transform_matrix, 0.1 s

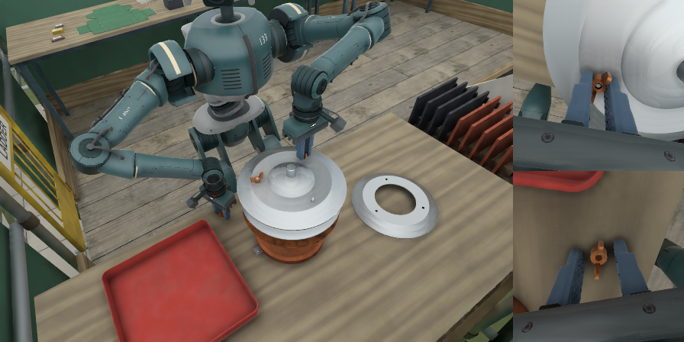R 297 -245 13, 0 0 -100, -94 -34 0, 32. L 435 -27 274, 0 -1 -100, 6 -100 1, 14. Base. Camera 871 -412 829, -60 33 -73, 54 84 -7
right matrix: 0.344 -0.939 0.005 0.297 -0.939 -0.344 -0.002 -0.245 0.004 -0.004 -1.000 0.013; gripper: 0.032
left matrix: 0.998 0.061 0.004 0.435 0.061 -0.998 -0.009 -0.027 0.003 0.009 -1.000 0.274; gripper: 0.014
base: 0.000 0.000 0.000

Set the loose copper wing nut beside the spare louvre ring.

right matrix: 0.345 -0.939 0.005 0.297 -0.939 -0.345 -0.001 -0.245 0.003 -0.004 -1.000 0.017
left matrix: 0.998 0.061 0.005 0.435 0.061 -0.998 -0.011 -0.027 0.004 0.011 -1.000 0.277; gripper: 0.000
